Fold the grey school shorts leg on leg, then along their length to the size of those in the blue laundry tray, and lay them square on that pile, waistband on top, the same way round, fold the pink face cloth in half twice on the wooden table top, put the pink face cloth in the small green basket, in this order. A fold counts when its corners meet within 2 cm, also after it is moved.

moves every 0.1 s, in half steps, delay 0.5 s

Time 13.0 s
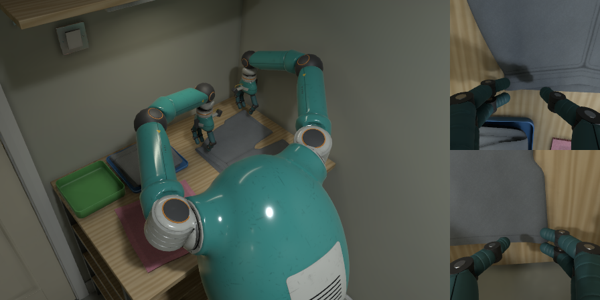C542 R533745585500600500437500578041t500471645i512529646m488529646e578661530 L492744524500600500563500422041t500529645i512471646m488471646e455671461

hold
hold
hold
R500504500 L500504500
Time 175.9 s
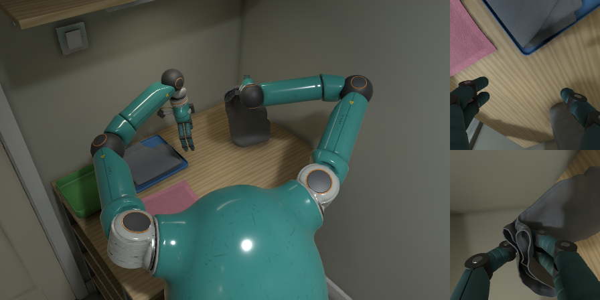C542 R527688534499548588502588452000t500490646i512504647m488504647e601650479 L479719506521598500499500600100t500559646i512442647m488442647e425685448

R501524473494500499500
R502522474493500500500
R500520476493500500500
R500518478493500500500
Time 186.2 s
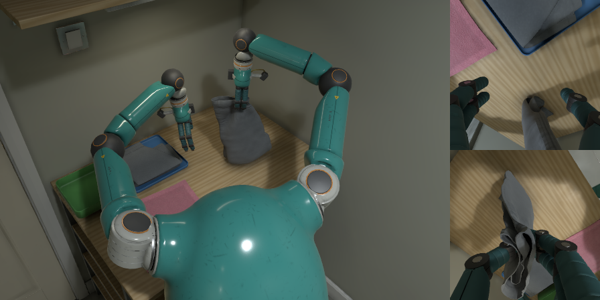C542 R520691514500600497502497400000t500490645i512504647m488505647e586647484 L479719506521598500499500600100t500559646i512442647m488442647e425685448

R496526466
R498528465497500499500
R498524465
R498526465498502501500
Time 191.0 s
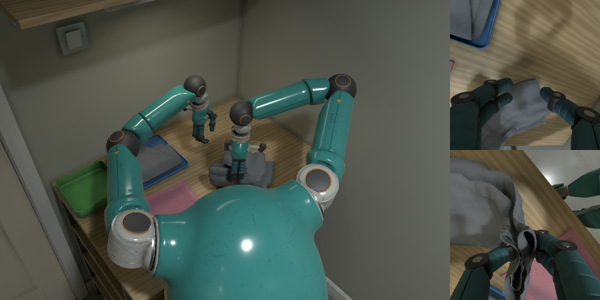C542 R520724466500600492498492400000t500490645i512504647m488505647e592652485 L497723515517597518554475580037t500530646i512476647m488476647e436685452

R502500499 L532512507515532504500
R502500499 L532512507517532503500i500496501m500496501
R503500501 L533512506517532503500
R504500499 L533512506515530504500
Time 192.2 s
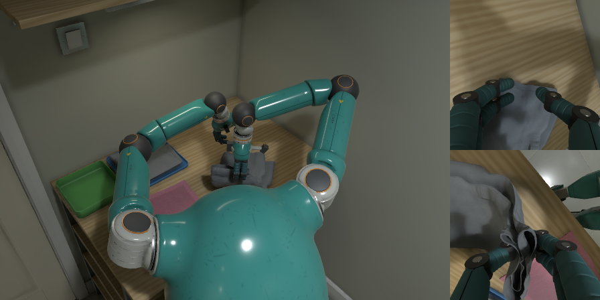C542 R521725465500600492498492400000t500490645i512504647m488505647e593653484 L518730520528589536592465516029t500523645i512477647m488477647e443690453

R502500499 L527512501515532504500
R503500498 L527514501515532504500
L524514500515530504500
R502500499 L524512500515530504500
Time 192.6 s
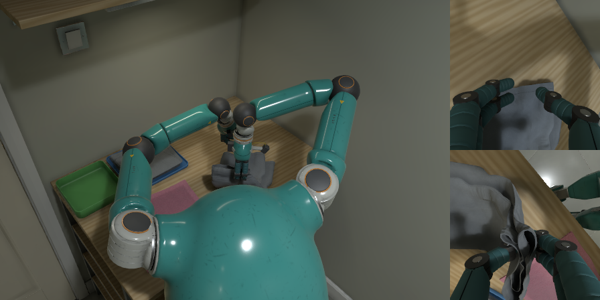C542 R522725465500600492498492400000t500490645i512504647m488505647e594653484 L525733521534586538594468488029t500523645i512477647m488477647e445692453

R503500501 L523512501517530503500
L522512500517530503500
R502502499 L520512501515530504500
R503502498 L519512499513528505500
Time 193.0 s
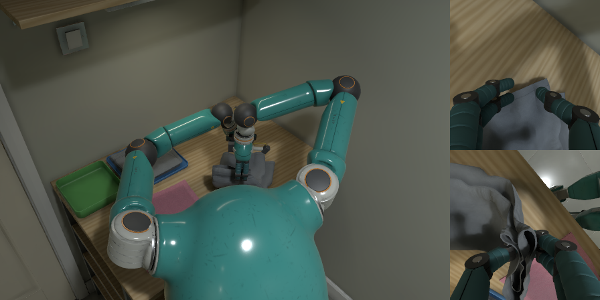C542 R523725465500600492498492400000t500490645i512504647m488505647e595653484 L531736521541583539589475462029t500523645i512477647m488477647e447694453

L519512499512528504500
R503500501 L517510500514528503500
L514510500514528503500
L513510498512526504500
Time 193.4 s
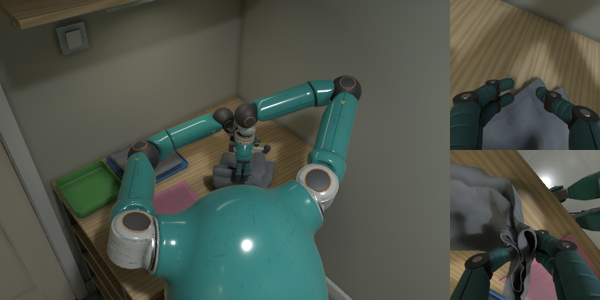C542 R523726465500600492498492400000t500490645i512504647m488505647e595653484 L537739522548579539576484437029t500523645i512477647m488477647e449697453

R502500499 L514508500512526504500
L512508499512526504500
R503500501 L510508500512524504500
L509508499512522504500
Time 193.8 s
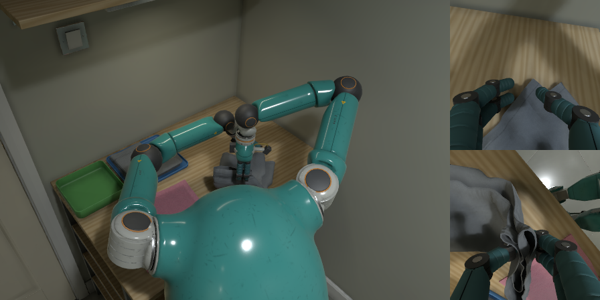C542 R524726465500600492498492400000t500490645i512504647m488505647e596653483 L541741521554576536561493421029t500523645i512477647m488477647e451699453

R502500499 L509508499512522504500
L507508500511522502500
R502500499 L506506501509520503500
L504506499509518503500
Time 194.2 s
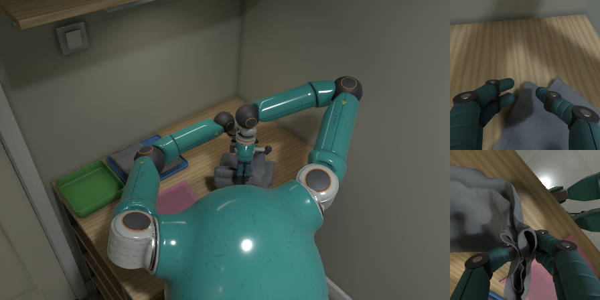C542 R524726465500600492498492400000t500490645i512504647m488505647e596653483 L543743521558575532545503411029t500523645i512477647m488477647e453701452

hold
hold
hold
hold
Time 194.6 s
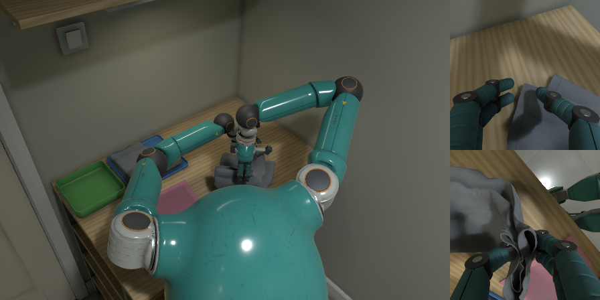C542 R524726465500600492498492400000t500490645i512504647m488505647e596653483 L545745521562574528530511405029t500523645i512477647m488477647e455702452

L499506503
L499516506
L499524506
L497526507
L499524506
L501522504
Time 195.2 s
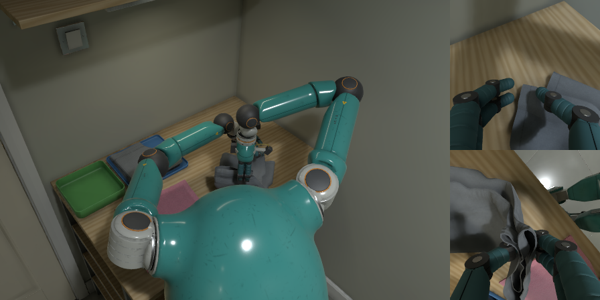C542 R524726465500600492498492400000t500490645i512504647m488505647e597653483 L545745521562573527526514404029t500523645i512477647m488477647e455703452

L501518502
L498516501
L497514499
L497510499t500501501m500499501
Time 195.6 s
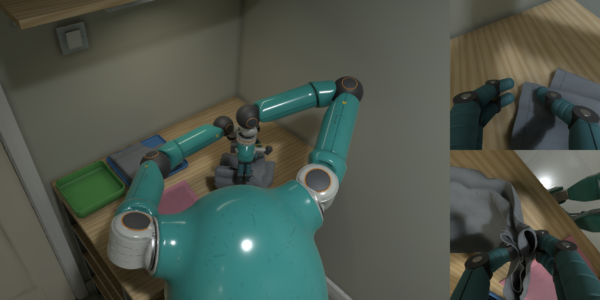C542 R524726465500600492498492400000t500490645i512504647m488505647e597654483 L545750522562573527526514404029t500523645i512477647m488477647e457706451

Lm500499501
L497508499
hold
L498506501t500502501m500499501
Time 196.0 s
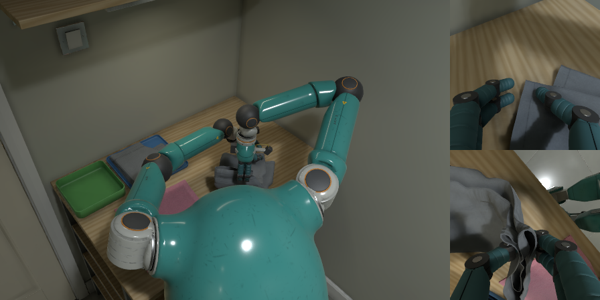C542 R524726464500600492498492400000t500490645i512504647m488505647e596653483 L545752523563573528526515404029t500523645i512477647m488478646e458706451

hold
Lm500498501
Lt500502500
hold
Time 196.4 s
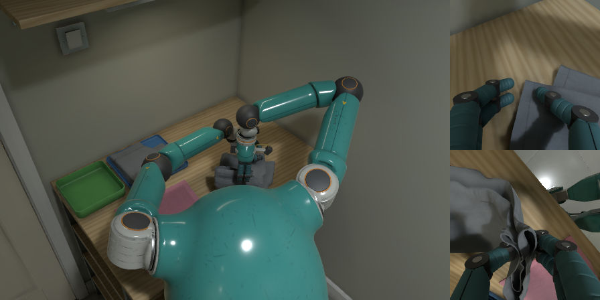C542 R524726465500600492498492400000t500490645i512504647m488505647e596654483 L545752523563573528526514404029t500523645i512477647m488477646e458706451

hold
L499506498501502502500t500495500i500505500m500504501
L499506496504506502500t500495500m500504500
L503506493505508504500t500495500i500505500m500505500
L504506492505508504500t500495500i500505500m500507499
L503504491505510504500t500495500i500505500
L503504491507510503500t500496500i500505500m500506500
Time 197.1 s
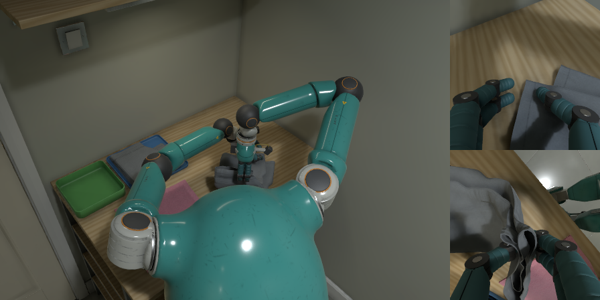C542 R524726465500600492498492400000t500490645i512504647m488505647e597653483 L545752523563573528525515404029t500523645i512478647m488478647e458706451

L503504493507508503500t500496500i500505500m500506500
L503506493506508505500t500496500i500505500
L503506491506508505500t500496500i500505500m500507499
L503504491505510504500t500496500i500505500m500507499
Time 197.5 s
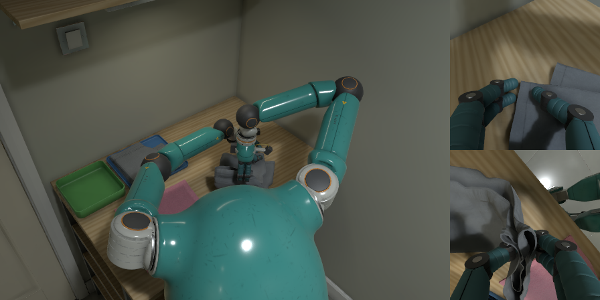C542 R524726465500600492498492400000t500490645i512504647m488505647e597654483 L546752521563573527519520404016t500516645i512484647m488482647e457706451

L501504494504508502500t500496500i500505500m500507499
Lt500496500i500505500m500507499
L501506497t500496500i500506500m500507499
Lt500496500i500506500m500508499
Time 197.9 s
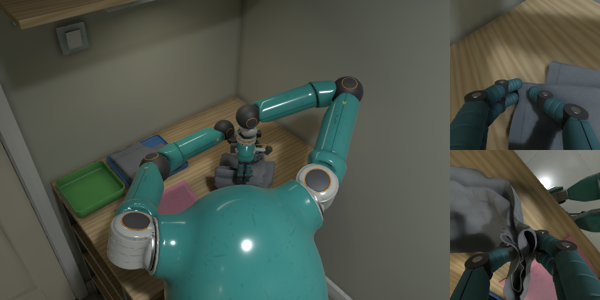C542 R524726465500600492498492400000t500490645i512504647m488505647e597653483 L546752520562573528512526404007t500511645i512490647m488484648e456706451

L501506497t500496501
Lt500495500m500509498
L502506496m500509498
Lm500510498
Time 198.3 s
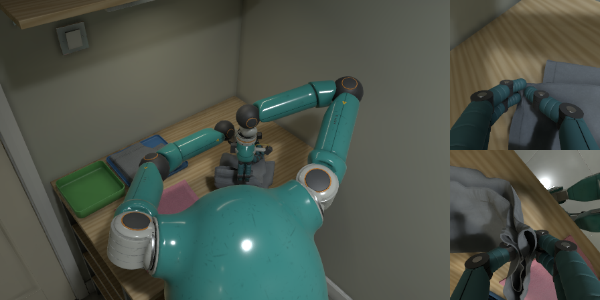C542 R524726465500600492498492400000t500490645i512504647m488505647e597653483 L546752519563573527509529405000t500507645i512495647m488487648e456706451

L501506497
Lm500510498
Li500505498m500506497
L500502500500500500500t500487494i500512495m500514494
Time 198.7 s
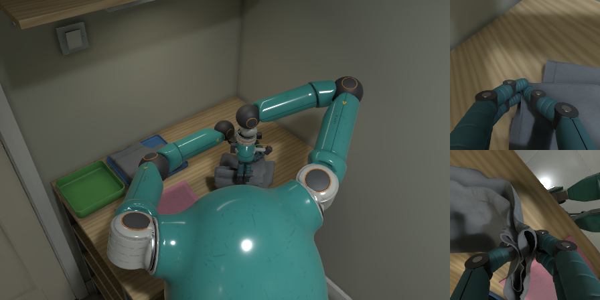C542 R524726465500600492498492400000t500490645i512504647m488505647e597653483 L546752519563573528509529405000t500505647i512496648m488488648e456706451

L501504497t500479488i500518490m500520490
L501504497498500501500t500474483i500522487m500524487
Lm500524488
L499502498i500519489
hold
L500500500
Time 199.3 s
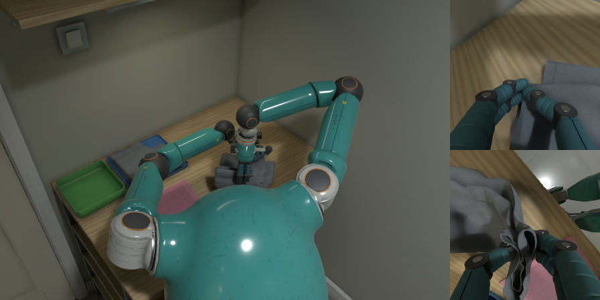C542 R524726465500600492498492400000t500490645i512504647m488505647e597654483 L546751519563573528509529405000t500504646i512498648m488491648e455706451

L500496500
L500492500
L500488500t500478487i500517491m500521490
L500488500t500484491i500512494m500517493
L500488500t500488494i500509496m500513495
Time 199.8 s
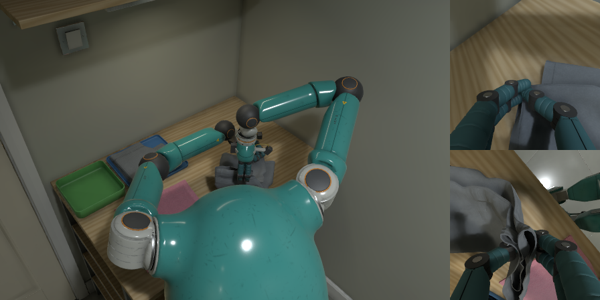C542 R524726465500600492498492400000t500490645i512504647m488505647e597653483 L547751519562573527508529405000t500502646i512500647m488491648e455706451

L500492500
L500496500
hold
hold
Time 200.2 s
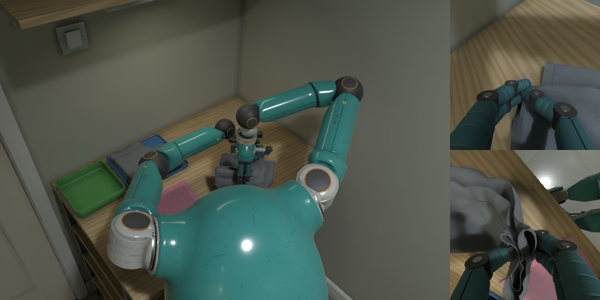C542 R524726465500600492498492400000t500490645i512504647m488505647e597653483 L546750519562573527508528404000t500502646i512500647m488491648e455705451

hold
L503496498
L507492495499502498500
L510490493500504500500
L513490491500506500500
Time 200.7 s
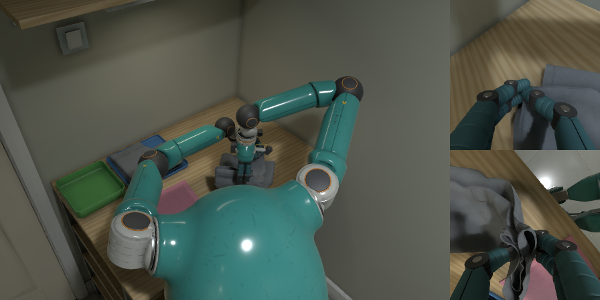C542 R524726465500600492498492400000t500490645i512504647m488505647e597653483 L546748519562573527508528404000t500503646i512499647m488491648e455704452

L514490488500508500500
L513492486500506500500
L513494484500506500500
L513496484500508500500
L513498484500508500500
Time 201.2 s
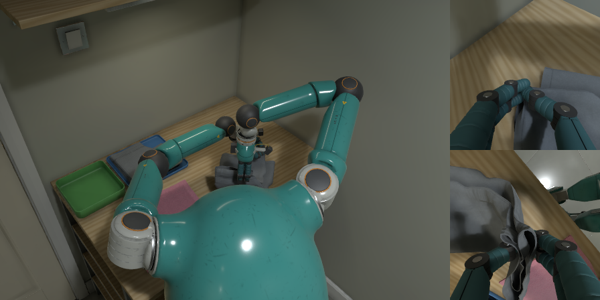C542 R524726465500600492498492400000t500490645i512504647m488505647e597653483 L548746518563573526507528404000t500503646i512499647m488491648e456703452

L512498482500508500500
L510502483500508500500
L509504484500508500500
L507506485500508500500
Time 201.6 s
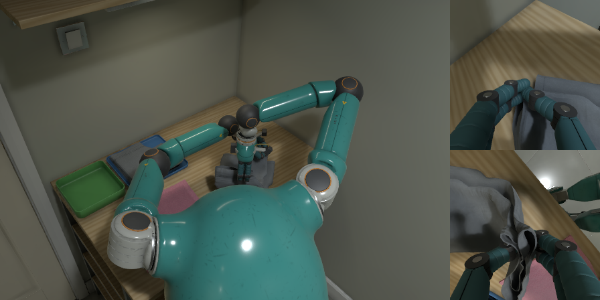C542 R524726465500600492498492400000t500490645i512504647m488505647e597653483 L551745514564573522501528404000t500503646i512499647m488491648e457703452

L506506488500506500500
L504506492499506498500
L504506495500506500500
L501506497500504500500
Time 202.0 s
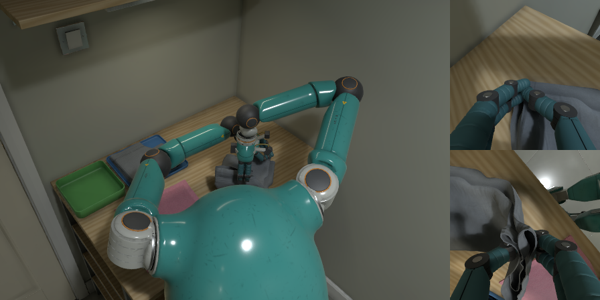C542 R524726465500600492498492400000t500490645i512504647m488505647e597653483 L553745511565573519496528404000t500503646i512499647m488491648e457703452

L501504497500504500500
hold
hold
hold
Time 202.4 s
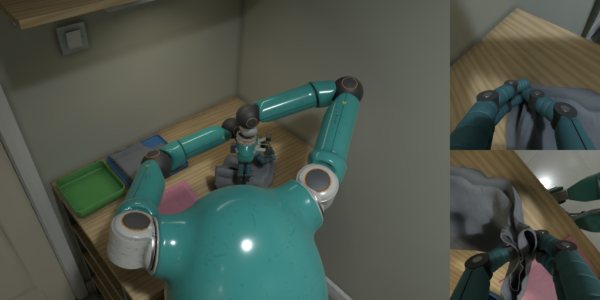C542 R524726465500600492498492400000t500490645i512504647m488505647e597653483 L555746508567573515491528404000t500503646i512499647m488491648e458705452

hold
L503502501
L507504500
L510506500
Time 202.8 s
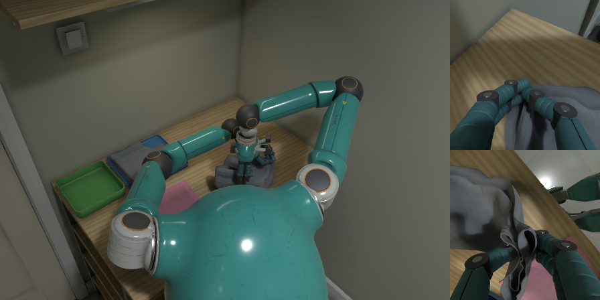C542 R524726465500600492498492400000t500490645i512504647m488505647e597653483 L555747508567573514489528405000t500503646i512499647m488491648e458705452

L510506500
L509504499
L509504499
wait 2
L500500500
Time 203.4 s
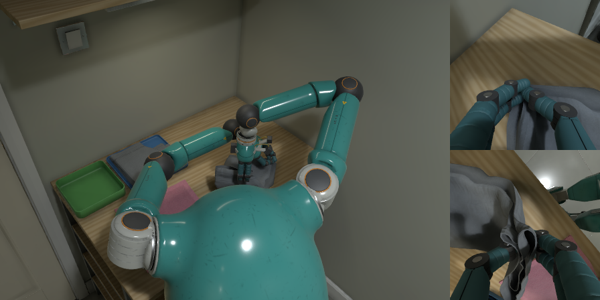C542 R524726465500600492498492400000t500490645i512504647m488505647e597653483 L557748508567573514489528405000t500503646i512499647m488491648e460705451

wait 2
L500494500
L498488501
L496484501
L497480499
L497478499
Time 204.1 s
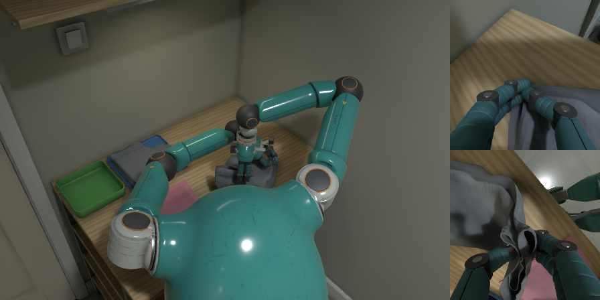C542 R524726465500600492498492400000t500490645i512504647m488505647e597653483 L558748508567573514489528405000t500503646i512499647m488491648e461705451

L497476499
L497474499
L498472501
L501474502
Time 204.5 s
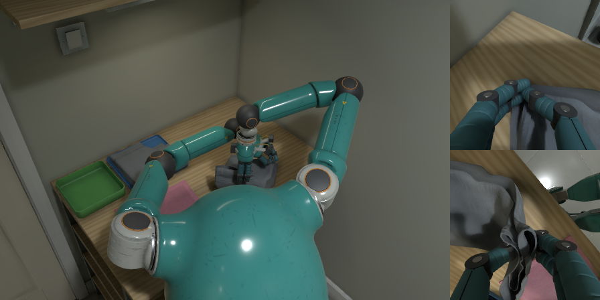C542 R524726465500600492498492400000t500490645i512504647m488505647e597653483 L557745508567573514489528405000t500503646i512499647m488491648e460704452

L504476502
L508480504
L513486505
L513492505
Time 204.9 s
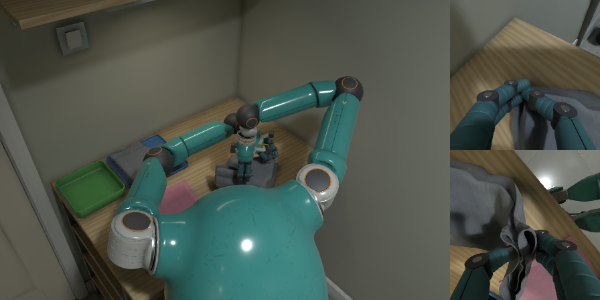C542 R524726465500600492498492400000t500490645i512504647m488505647e597653483 L557740508567573514489528405000t500503646i512499647m488491648e459701453

L513494505
hold
hold
hold
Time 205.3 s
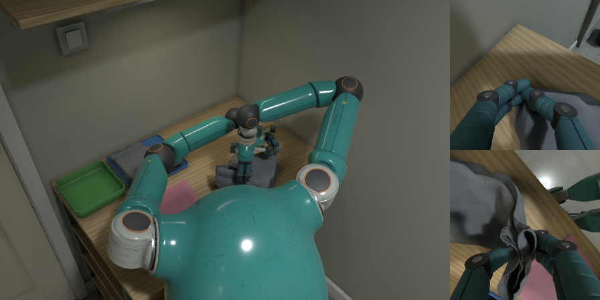C542 R524726465500600492498492400000t500490645i512504647m488505647e597653483 L558735509567573514489528405000t500503646i512499647m488491648e461698453

hold
hold
hold
hold
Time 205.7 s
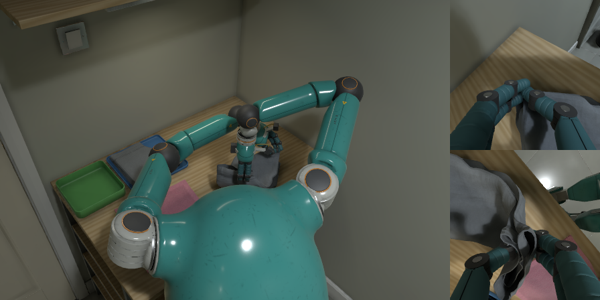C542 R524726465500600492498492400000t500490645i512504647m488505647e597653483 L560734509567573514488528405000t500503646i512499647m488491648e463697453

hold
L503506501
L506512501
L507518500
L507520500
L508522502
L507522503
L508524502
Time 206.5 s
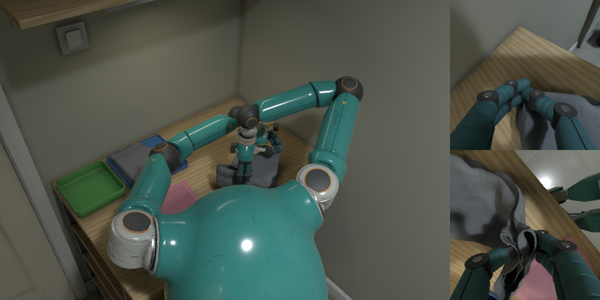C542 R524726465500600492498492400000t500490645i512504647m488505647e597653483 L560736509567573514489528405000t500503646i512499647m488491648e464698453

L506524501
L506524501
L504522502
L506518501
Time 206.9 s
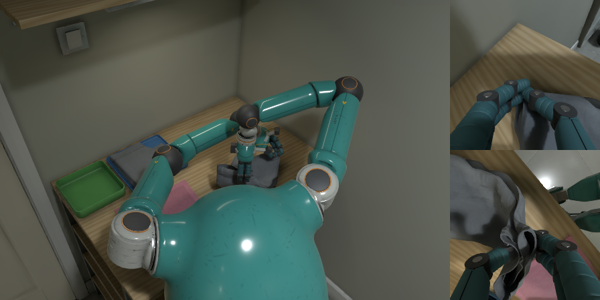C542 R524726465500600492498492400000t500490645i512504647m488505647e597653483 L562740510567573514489528405000t500503646i512499647m488491648e466700452

L503514501
L501508502
hold
hold
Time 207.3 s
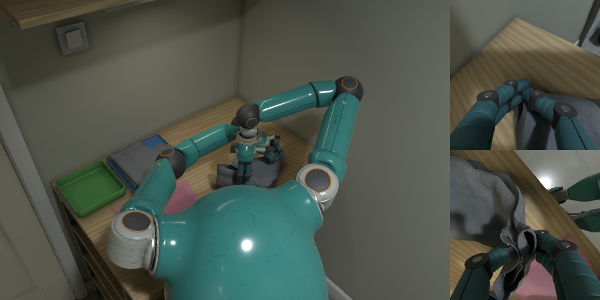C542 R524726465500600492498492400000t500490645i512504647m488505647e597653483 L563746510567573514489528405000t500503646i512499647m488491648e469703451

hold
L500500500t500490495i500507496m500511495
L499500503t500503498i500496498m500501497
L501500504t500516500i500481501m500490499
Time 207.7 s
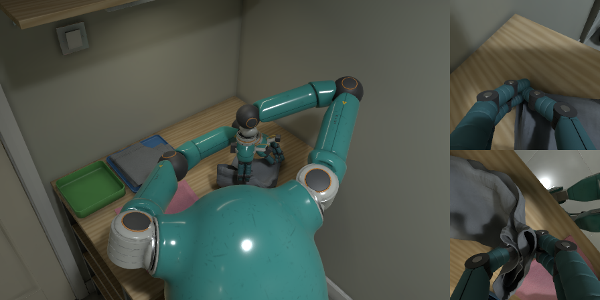C542 R524726465500600492498492400000t500490645i512504647m488505647e597653483 L564748510567573514489528405000t500503646i512499647m488491648e470703451

L501498504t500515500i500485500m500486499
L500498507t500518501i500483500m500486500
L500498507m500492500
L500496507t500506500
L500494507i500497500
L499494506
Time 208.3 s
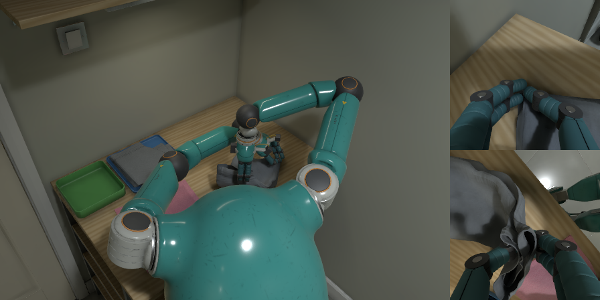C542 R524726465500600492498492400000t500490645i512504647m488505647e597653483 L564747511567573514489528405011t500514645i512487647m488485647e471703451

L499494506
L500492507
L501488509
L500482510
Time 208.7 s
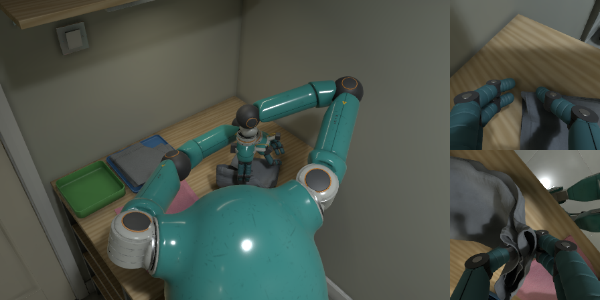C542 R524726465500600492498492400000t500490645i512504647m488505647e597653483 L564747513567573514489528405029t500524646i512478646m488477647e472702451

L500476510
L498470508
L500466507
L500462507
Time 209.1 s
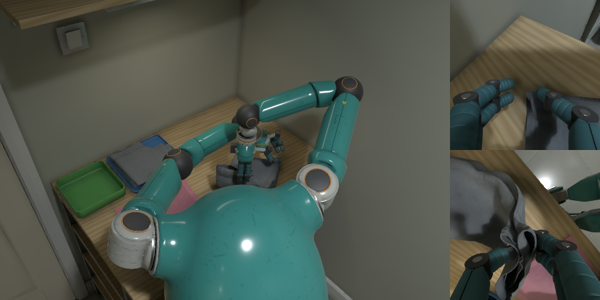C542 R524726465500600492498492400000t500490645i512504647m488505647e597653483 L564745514567573514489528405030t500524646i512477646m488477647e474701451

L501462504
L499476503
L498492501
hold
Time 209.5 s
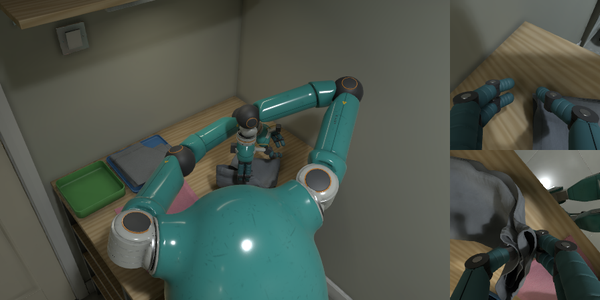C542 R524726465500600492498492400000t500490645i512504647m488505647e597653483 L564738516567573514489528405030t500524646i512477646m488477647e476696451

L500500500
L500500500498498501500t500504500i500496500m500496500
L493498500493494500500t500512500i500487500m500488500
L487494502488488501500t500516500i500483500m500484500
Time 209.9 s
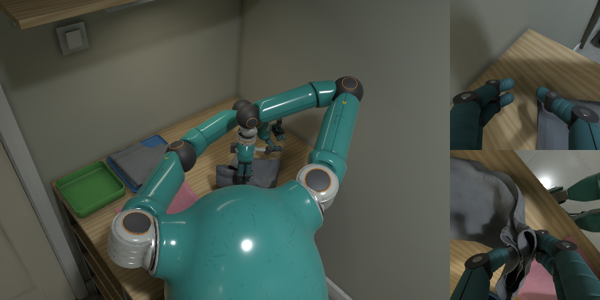C542 R524726465500600492498492400000t500490645i512504647m488505647e597653483 L564733517567573514489528405030t500524646i512477646m488477647e476693451

L481492504486484500500t500513500
L481492504483482500500
L480492502481482501500
L480490502481482501500
L478492503481480501500m500499500
